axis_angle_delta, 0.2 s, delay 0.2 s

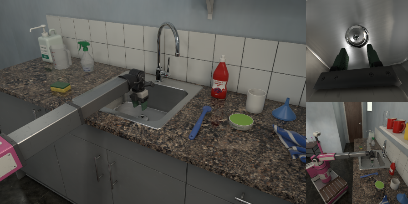R 776 665 94, 7 4 -100, 63 -77 1, 51. Camera 571 -558 775, 20 86 -47, 97 -23 -1

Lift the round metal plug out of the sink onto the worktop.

position: -0.3 0.1 -0.7; rotation: -0.15 0.64 -0.76 1.1
